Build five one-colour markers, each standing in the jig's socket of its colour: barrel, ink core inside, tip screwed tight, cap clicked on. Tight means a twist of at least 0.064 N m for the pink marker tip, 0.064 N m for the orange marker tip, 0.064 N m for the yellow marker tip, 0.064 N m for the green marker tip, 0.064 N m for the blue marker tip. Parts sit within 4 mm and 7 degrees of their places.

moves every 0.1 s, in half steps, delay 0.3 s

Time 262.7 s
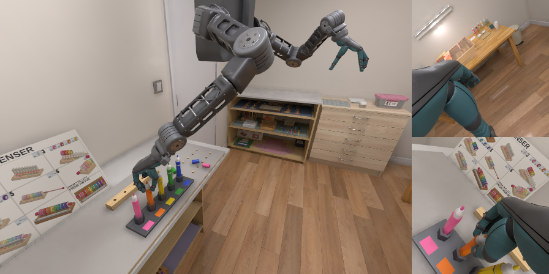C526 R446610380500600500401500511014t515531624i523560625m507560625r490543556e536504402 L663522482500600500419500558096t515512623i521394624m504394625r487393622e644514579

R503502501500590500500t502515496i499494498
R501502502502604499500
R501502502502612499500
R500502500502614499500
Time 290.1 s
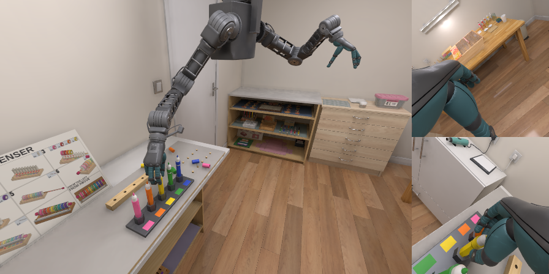C526 R454610394499600500500500400031t515524624i524570625m506570625r490540566e463537504 L680522515499600500419500558096t515512623i521394624m504394625r487393622e661514612

R498498496499416498500
R501498497497412499500
R501496497497412499500
R500498500498416501500
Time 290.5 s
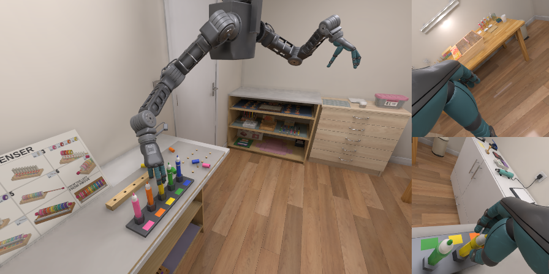C526 R453610394499600501555501416031t515524624i524570625m506570625r490540566e457530493 L680522515500600500419500558096t515512623i521394624m504394625r487393622e661514612

R500498500500426500500
R500498500500450500500
R499498498500478500500
hold
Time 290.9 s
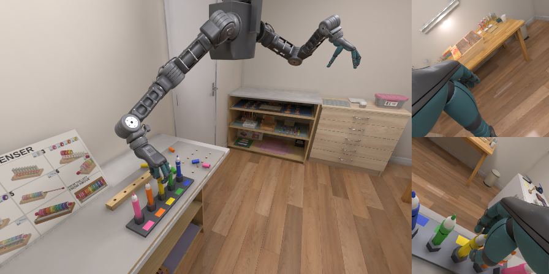C526 R453610394500600500592500461031t515524624i524570625m506570625r490540566e460526476 L680522515500600500419500558096t515512623i521394624m504394625r487393622e661514612

R500502500501500502500
Rt500502500i500498500m500498500
R501502502501502502500t500504500i500495500m500496500
R501502502501504502500
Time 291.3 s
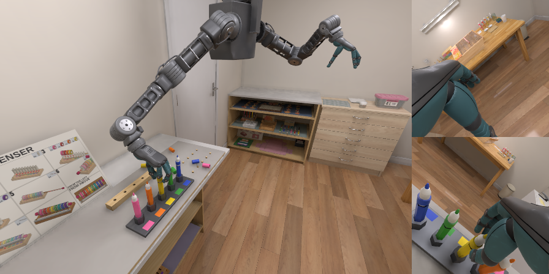C526 R453609394500600500595500470031t515524624i524570625m506570625r490540566e461525472 L680522515500600500419500558096t515512623i521394624m504394625r487393622e661514612

R500502500500506500500t500504500i500495500m500496500
R500500500500506500500t500503500i500495500m500496500
R500500500500506500500t500503500i500495500m500496500
R500500500500506500500t500503500i500495500m501496500
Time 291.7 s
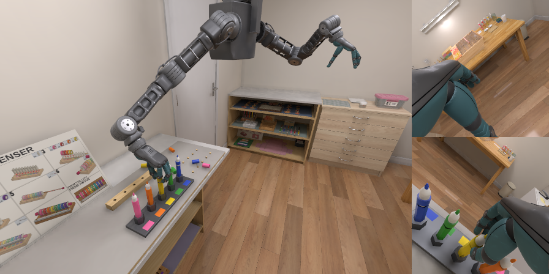C526 R453610394499600500595501468022t515528624i524565625m506566625r490540566e460525473 L680522515500600500419500558096t515512623i521394624m504394625r487393622e661514612

R500500500500518500500t500499500i500499500m501496500
R500500500500536500500m500496500
R501502502502564499500m500495500
R500502500502588499500t500506499i499496499m500500499
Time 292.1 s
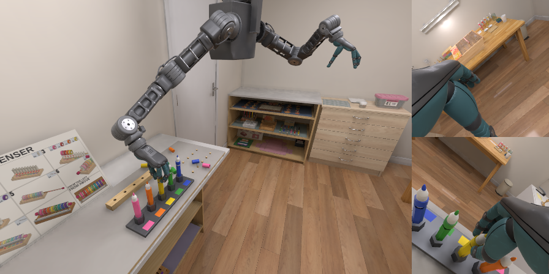C526 R453609394499600500592501461017t515529624i524561626m507561625r490540566e460526475 L680522515500600500419500558096t515512623i521394624m504394625r487393622e661514612

R500502500500596500500t501511498i499494499m500499499r500500498
R500500500500590500500t502516496i499492498m499497498r500500497e500518580
R500500500500582500500t503515496m499495498
R500500500499578498500t503515496i498490497m500494498r500500497
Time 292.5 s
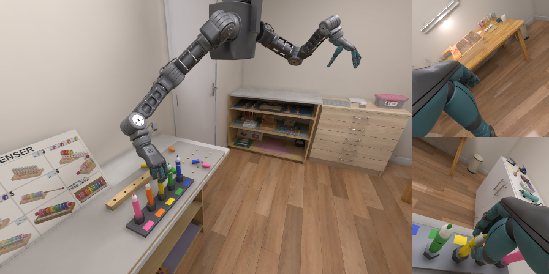C526 R453610394499600502559502419015t514530624i524560626m507560625r490540565e457530492 L680522515500600500419500558096t515512623i521394624m504394625r487393622e661514612

R502500499499578498500r500500497e535536541
R502500499500578500500t504514496m500495498
R502500499500584500500r500500497
R500500500500590500500
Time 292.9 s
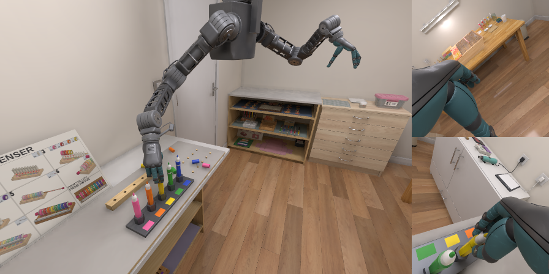C526 R453610394500600501506501400013t514531624i524560626m506559625r490540561e460534502 L680522515500600500419500558096t515512623i521394624m504394625r487393622e661514612

R500502500502596499500r500501497
R500502500503604501500
R498502501503610501500
R501502502503614501500r500501499
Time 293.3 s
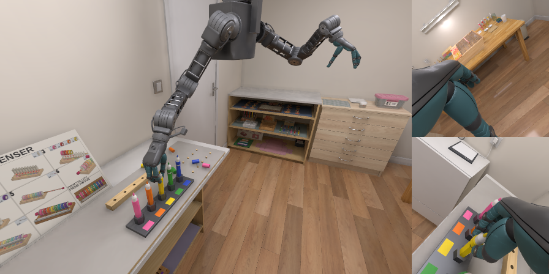C526 R453610394501600500447501415013t514531624i524560626m506558625r490540558e479548504 L680522515500600500419500558096t515512623i521394624m504394625r487393622e661514612

R501502502502614499500
R503500501502614499500
R500500500500468500500t504514496i498489496r499501499e475500527
hold
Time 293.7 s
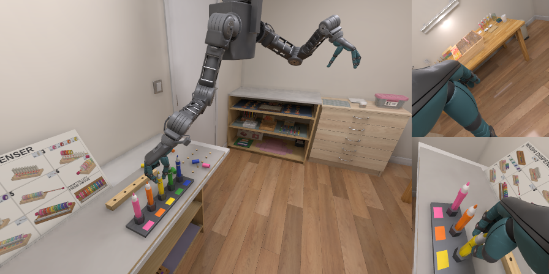C526 R453610394501600499403501477013t514531624i524560626m506558625r490542557e501555489 L680522515500600500419500558096t515512623i521394624m504394625r487393622e661514612

hold
R508498489
Rm500497499
Rt502513497i497491497m500498500
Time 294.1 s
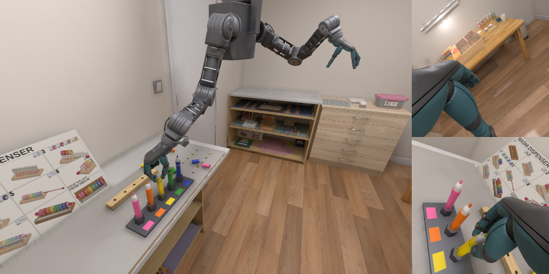C526 R453610394501600499407500463013t516531624i525560626m506557624r489543556e498555493 L680522516500600500419500558096t515512623i521394624m504394625r487393622e661514612

R502500499500504500500t502511497m500499500
R501502502503526501500
R501502502504548500500i498491497
R502500499503562501500
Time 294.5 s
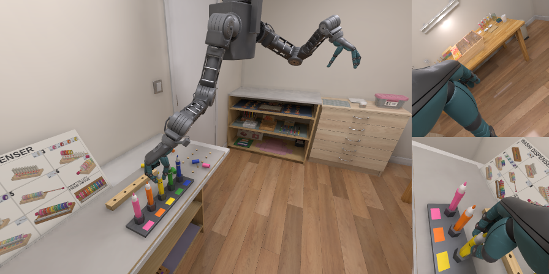C526 R453610394501600499407500464013t516531625i524560626m506558625r489543556e498555492 L680522515500600500419500558096t515512623i521394624m504394625r487393622e661514612

R501502502503560501500t502513496i498490496m500498499
R503502501503540501500t502515496i498489496
Rm500497499
R501500502500502500500t502510497i499491497m500499500
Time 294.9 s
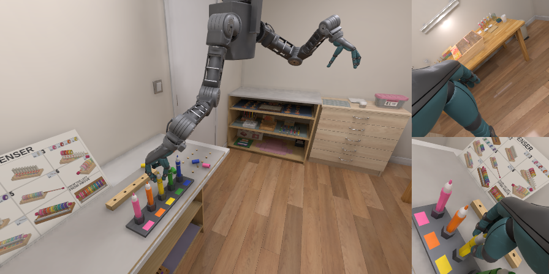C526 R453610395500600500400500501013t515531624i524560626m506558625r489543556e505554482 L680522515500600500419500558096t515512623i521394624m504394625r487393622e661514612

R500500500
R500500500500498500500t502508498i499493498
R499500498500490500500t500503500i499498500m500499500
R500502500500480500500t500499500i499501500m500501500
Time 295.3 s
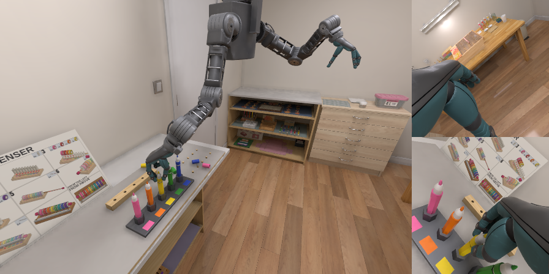C526 R453610395500600501400500508013t515531624i525560626m506558625r489543556e506553480 L680522515500600500419500558096t515512623i521394624m504394625r487393622e661514612

R500502500500462500500t500497500i499503500m500503500
R500502500500446500500t500495500i500505500m500506500
R500500500500428500500t500492500i500510499m500511500r500498504e453504569
R500498500497412499500t500496500i500507499r501497506
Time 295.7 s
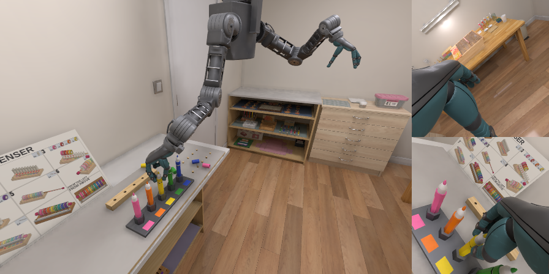C526 R453610394500600501400500494017t515529625i524562626m506559625r489543556e504554484 L680522515500600500419500558096t515512623i521394624m504394625r487393622e661514612

R498500501497396499500m500505500r501497507 L500500500
R500500500497388499500t500501500r501499506
R499498498498392501500i500499500e378446551
R501496497497400499500r500501503
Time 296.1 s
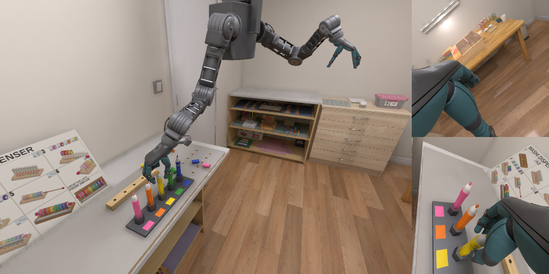C526 R453610395500600501421500438032t515523625i524570625m506570625r490540561e492553498 L680522515499600500419500558096t515512623i521394624m504394625r487393622e661514612

R502498499499408498500
R500500500499414498500
R500500500499420498500e419428470
R497500499499422498500
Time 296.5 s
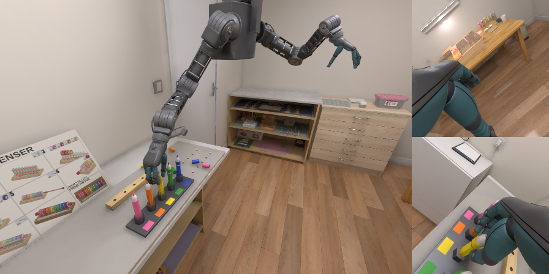C526 R453610394499600501481501402031t515524625i524569625m506570625r490540566e468541505 L680522515499600500419500558096t515512623i521394624m504394625r487393622e661514612

R499498498499422498500e475470452
R499498498499422498500
R504498498499418498500
R502498499499408498500
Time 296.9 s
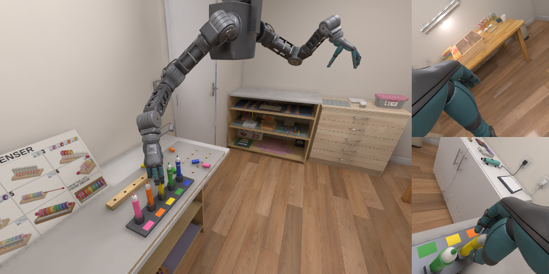C526 R453610395499600501536501407031t515524625i524569625m506570625r490540566e456529498 L680522515499600500419500558096t515512623i521394624m504394625r487393622e661514612

R501498497498408501500
R501498497498416501500
R500500500500438500500
R498498501500468500500
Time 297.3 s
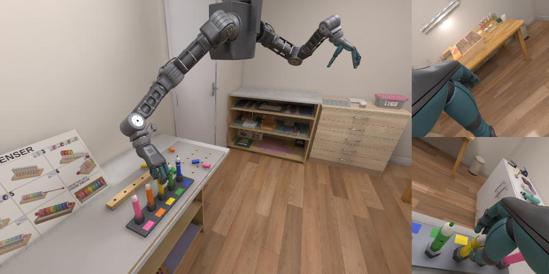C526 R453610394500600500583500445031t515524625i524569625m506570625r490540566e458527482 L680522515500600500419500558096t515512623i521394624m504394625r487393622e661514612

hold
hold
hold
R499500498500504500500t500506499i500496500m500496500
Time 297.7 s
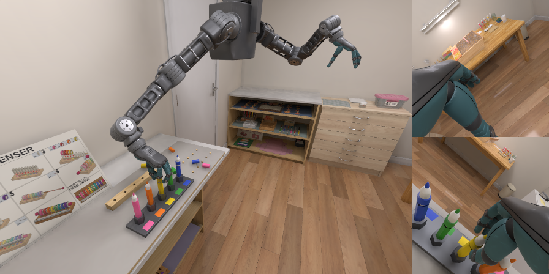C526 R453610395500600500596500471031t515524625i524569625m506570625r490540566e460525472 L680522515500600500419500558096t515512623i521394624m504394625r487393622e661514612

R499502498500506500500
R500502500500506500500t500505500i500496500m500496500
R500500500500506500500t500503500i500496500m500496500
R500500500500506500500t500503500i500496500m500496500
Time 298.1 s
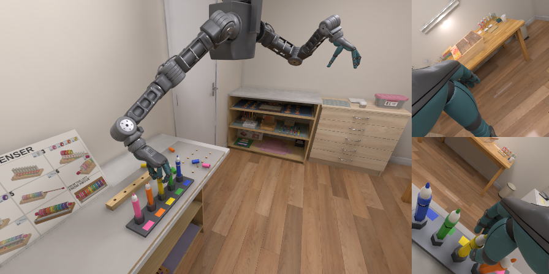C526 R453610394500600500595500468024t515528624i524566625m506567625r490540566e460525472 L680522515500600500419500558096t515512623i521394624m504394625r487393622e661514612

R500500500500508500500t500504500i500496500m500496500
R500500500500524500500i500495500m500496500
R500500500502544499500t500499500i499500500m500496500
R499502503503570501500t500502500i499499500m501500500
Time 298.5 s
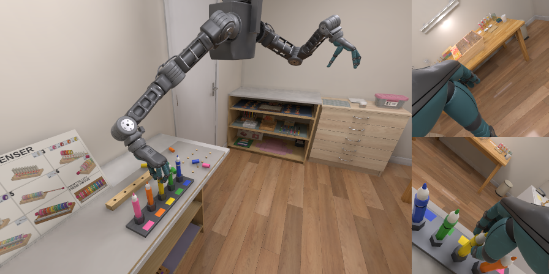C526 R453610394500600500593500464017t515531624i524563625m506562625r490540566e460526474 L680522515500600500419500558096t515512623i521394624m504394625r487393622e661514612

R501502502503590501500t501508498i499497499m500499499r500500499
R501502502500596500500t502514496i499494498m500497498r500500497
R502500499499592498500t503516495i499492497m499493497e521538581
R502500499499588498500r500500497e541550567
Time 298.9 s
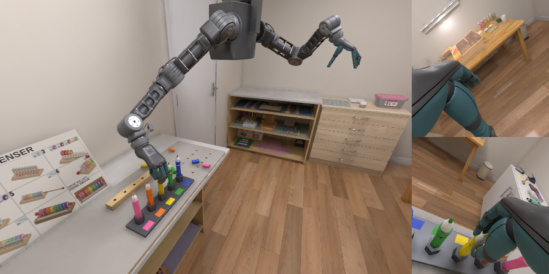C526 R453610394499600502568502427016t514531625i524562626m506561625r490540566e457529488 L680522515500600500419500558096t515512623i521394624m504394625r487393622e661514612

R502500499499586498500i499491498r500500497
R499500498498582501500m500495498r500500497e557550537
R499500498501584502500i498491497r500500497
R502500499502586499500e587560505
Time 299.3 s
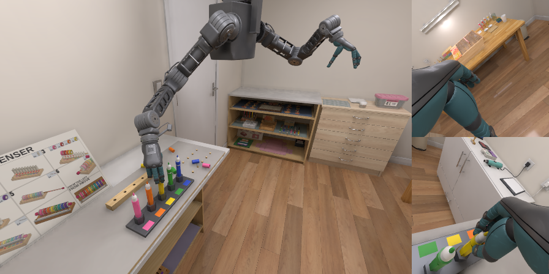C526 R453610395501600501512501401013t514533624i524562626m505559624r490540562e462536502 L680522515500600500419500558096t515512623i521394624m504394625r487393622e661514612

R499500498500588500500t504514496r500501497
R499500498501596502500
R502502499503606501500
R502500499503608501500r499501499e605530428
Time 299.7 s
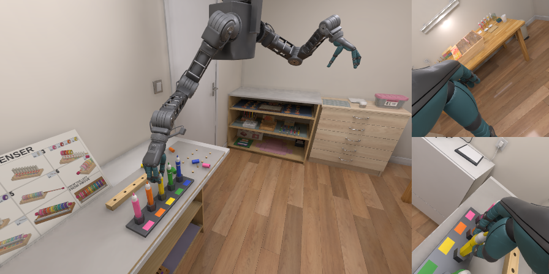C526 R453610394501600500454500411013t514533624i524562626m506559624r490541559e479548504 L680522515500600500419500558096t515512623i521394624m504394625r487393622e661514612

R500500500503604501500
R498500501503606501500e582500402
R503502501504610498500m500496499r500501499
R504502500504612498500
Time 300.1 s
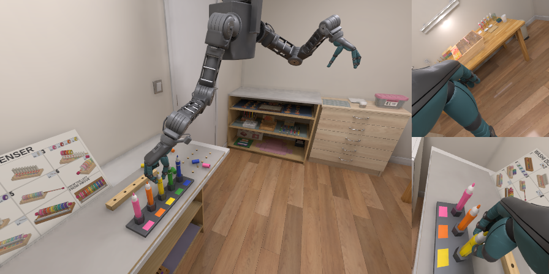C526 R453610395501600499406500465013t514533624i524562626m506559624r490542557e500555492 L680522515500600500419500558096t515512623i521394624m504394625r487393622e661514612

R501500502504612500500
R501500502504612500500
R503500501504612498500
R503500501502606499500
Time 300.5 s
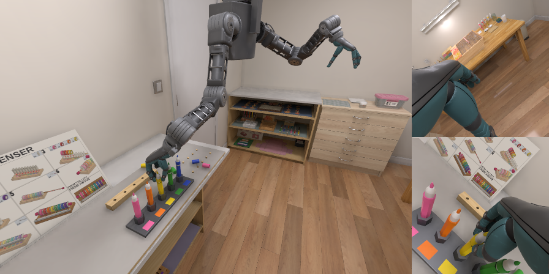C526 R453610395501600499408501540013t514533624i524562625m506559625r490543556e511550469 L680522515500600500419500558096t515512623i521394624m504394625r487393622e661514612

R503500501502600499500
R503500501502578499500
R502498499502542499500t503512496m500497498
Rt503510497i499493498m500499499
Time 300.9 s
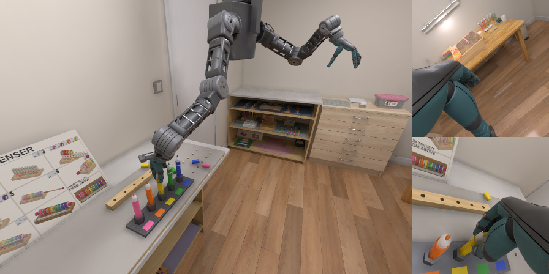C526 R453610395500600499461501592013t514533624i524562625m506559625r490543556e505534448 L680522515500600500419500558096t515512623i521394624m504394625r487393622e661514612

hold
hold
R500500500500490500500t501505499i499496499
R498500501500480500500t500501500i500499500m500499500
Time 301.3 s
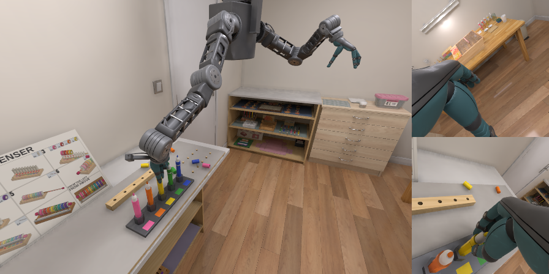C526 R454610395500600500478500598013t515532624i524562626m506559625r490543556e500528443 L680522515500600500419500558096t515512623i521394624m504394625r487393622e661514612

R499502503500466500500t500498500i500502500m500502500
R500500500500454500500t500496500i500504500m500504500
R502502499500436500500t500493500i500507500m500509500r500499502
R499500498498422501500i500506500m500508501r500499505
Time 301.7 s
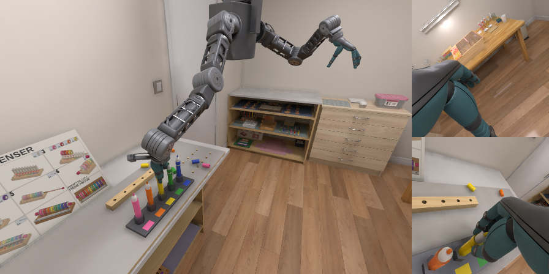C526 R453610395500600500466500594016t515531624i524563626m506560625r490543556e503532446 L680522515500600500419500558096t515512623i521394624m504394625r487393622e661514612

R498502501498408501500i500503500r500499505
R500500500498398501500r500499505
R500500500500394500500r500499505
R499500498498392501500m501501500r500499504
